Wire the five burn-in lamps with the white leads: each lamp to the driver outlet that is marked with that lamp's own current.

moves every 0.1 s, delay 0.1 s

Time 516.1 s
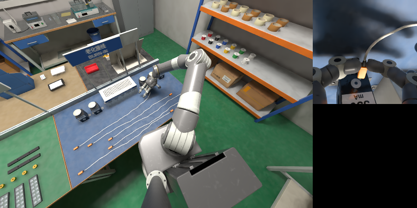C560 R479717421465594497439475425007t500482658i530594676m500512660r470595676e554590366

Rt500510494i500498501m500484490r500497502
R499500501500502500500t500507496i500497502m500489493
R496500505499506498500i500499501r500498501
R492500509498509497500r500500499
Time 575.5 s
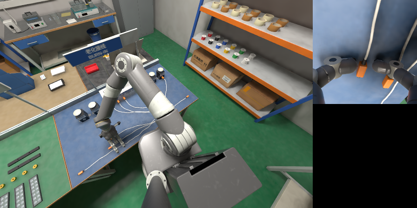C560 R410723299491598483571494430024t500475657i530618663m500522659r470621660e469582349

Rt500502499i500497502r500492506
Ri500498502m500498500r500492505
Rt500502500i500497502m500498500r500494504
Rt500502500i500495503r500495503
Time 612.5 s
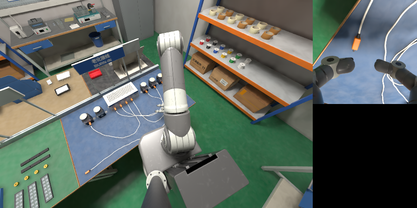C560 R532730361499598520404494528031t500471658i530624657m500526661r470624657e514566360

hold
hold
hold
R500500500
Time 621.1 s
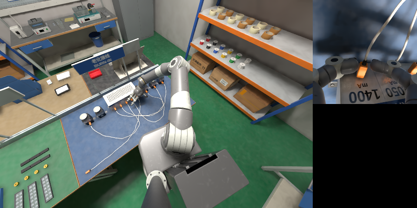C560 R449737408467594496435475428019t500477658i530608670m500519660r470611668e533604374

Ri500509492r500506495
Rt500501500i500506495r500505495
Ri500504497r500504496
hold
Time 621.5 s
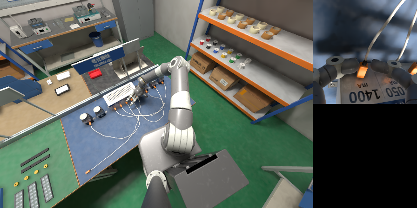C560 R449737408467594496435475428018t500478658i530622659m500519660r470620661e533604374

R504494496t500493500m500507500r500503498
R510483489i500501499
R509477477501496500500
R499479462501491499500
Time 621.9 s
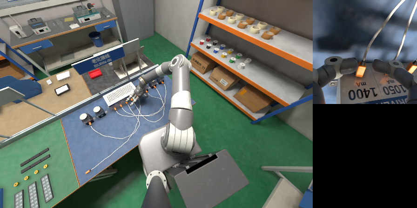C560 R451734406468595496435475428026t500475658i530623658m500524660r470625657e535600373

R488484453500488499500
R481488451501487499500
R480492451501486498500e477482496
R478494450500486498500e474487497
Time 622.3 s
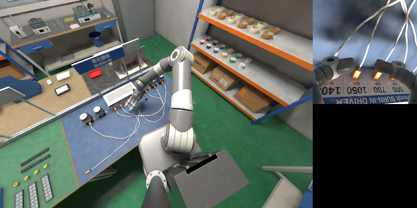C560 R448726387469595493447477418031t500472658i530623658m500526660r470625657e532587370

R477495451500487499500e472488496
R476496452501487499500e467487494
R476497451501486499500
R476497451501486499500
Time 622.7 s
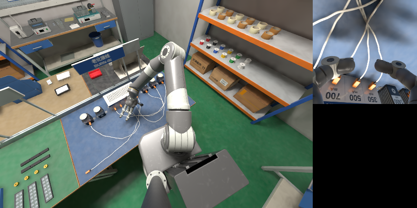C560 R438724365473596489465480409031t500472658i530623658m500526661r470625657e518581368

R476498452501487499500
R475498452502487500500
R475499452502487500500
R475499452501486499500
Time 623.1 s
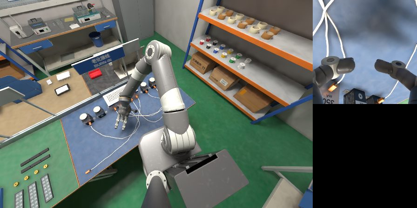C560 R427723344477596486485482403031t500472658i530623658m500526661r470625657e500576362

R475500452501486499500
R475500453502487500500e463502483
R474500452502487500500e464504482
R474500452501487500500e465505481
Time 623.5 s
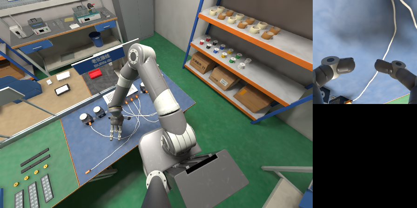C560 R416723322481597485505485401031t500472658i530623658m500526661r470625657e482576355

R474501453501487500500e465506479
R474501454502487500500e466508478
R474502453502486501500
R474502452501486501500
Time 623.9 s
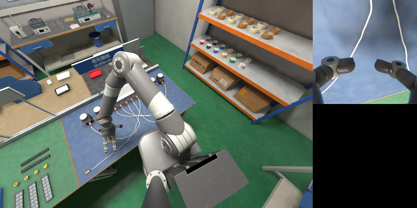C560 R404724301484597483525488404031t500472658i530623658m500526661r470625657e467578346

R474502453501487500500
R474503454502487500500
R473503454502487501500
R473504453502487502500
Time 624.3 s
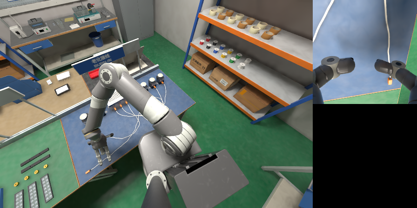C560 R393725280488598483545490411031t500472658i530623658m500526661r470625657e453584334

R474504453501487501500
R474505453501487501500
R474507455502487502500
R474509455502487502500e479526468
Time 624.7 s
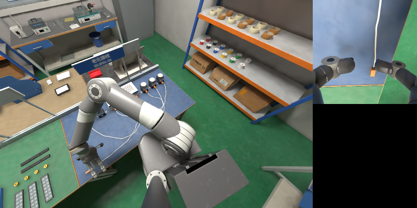C560 R381727259490598483562492422031t500472658i530623658m500526661r470625657e441593321

R477510460501490501500e483527472
R482513470500495501500e487522475
R489511482500498501500
R496505493
